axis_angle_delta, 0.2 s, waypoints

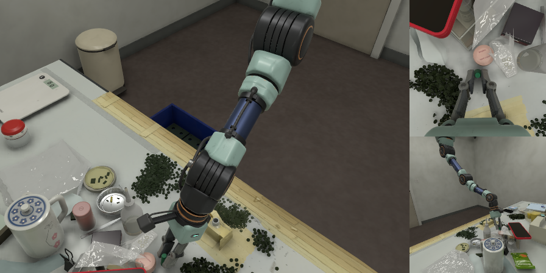R 284 -511 25, 3 -43 -90, -100 -8 0, 15. Base. Camera 647 -597 739, -65 30 -70, 41 91 1

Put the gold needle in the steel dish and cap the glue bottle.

position: 0.0 0.0 0.0; gripper: 0.0
base: 0.0 0.0 0.0
